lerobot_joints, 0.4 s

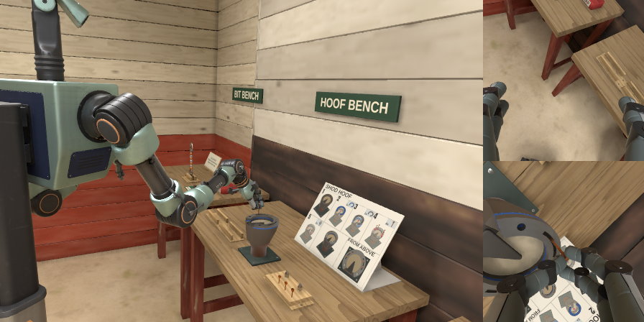R joints 27 3 80 -12 -69 -16, 696 -310 202, 61 -23 -76, 78 34 52, 0, tips 0 -5 145, 12 10 147, -12 1 144. L joints 5 0 126 0 -89 111, 545 235 279, 67 -1 -75, 27 -93 25, 126, tips 0 75 145, 12 -74 147, -12 -74 147. Torso joints 840. Base. Camera -456 -837 675, 86 46 -22, 48 -87 4
{"right_j1.pos": 26.8, "right_j2.pos": 2.6, "right_j3.pos": 80.3, "right_j4.pos": -11.7, "right_j5.pos": -69.0, "right_j6.pos": -15.7, "right_grip.pos": 0, "right_thumb_x.pos": 0.0, "right_thumb_y.pos": -4.9, "right_thumb_z.pos": 144.7, "right_index_x.pos": 11.5, "right_index_y.pos": 9.5, "right_index_z.pos": 146.8, "right_middle_x.pos": -11.5, "right_middle_y.pos": 0.8, "right_middle_z.pos": 143.8, "left_j1.pos": 4.9, "left_j2.pos": -0.4, "left_j3.pos": 125.7, "left_j4.pos": 0.0, "left_j5.pos": -88.8, "left_j6.pos": 111.4, "left_grip.pos": 100, "left_thumb_x.pos": 0.0, "left_thumb_y.pos": 74.9, "left_thumb_z.pos": 145.4, "left_index_x.pos": 11.5, "left_index_y.pos": -74.1, "left_index_z.pos": 146.6, "left_middle_x.pos": -11.5, "left_middle_y.pos": -73.9, "left_middle_z.pos": 146.7, "t1.pos": 839.9, "forward.pos": 0.0, "left.pos": 0.0, "turn_left.pos": 0.0}

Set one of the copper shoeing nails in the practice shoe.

{"right_j1.pos": 26.5, "right_j2.pos": 2.5, "right_j3.pos": 79.6, "right_j4.pos": -11.8, "right_j5.pos": -68.0, "right_j6.pos": -15.5, "right_grip.pos": 0, "right_thumb_x.pos": 0.0, "right_thumb_y.pos": 12.4, "right_thumb_z.pos": 135.1, "right_index_x.pos": 11.5, "right_index_y.pos": -12.3, "right_index_z.pos": 135.8, "right_middle_x.pos": -11.5, "right_middle_y.pos": -7.7, "right_middle_z.pos": 139.6, "left_j1.pos": 4.9, "left_j2.pos": -0.3, "left_j3.pos": 125.7, "left_j4.pos": 0.1, "left_j5.pos": -88.8, "left_j6.pos": 111.4, "left_grip.pos": 100, "left_thumb_x.pos": 0.0, "left_thumb_y.pos": 74.5, "left_thumb_z.pos": 145.9, "left_index_x.pos": 11.5, "left_index_y.pos": -73.3, "left_index_z.pos": 146.4, "left_middle_x.pos": -11.5, "left_middle_y.pos": -73.2, "left_middle_z.pos": 146.9, "t1.pos": 839.9, "forward.pos": 0.1, "left.pos": 0.0, "turn_left.pos": 0.0}
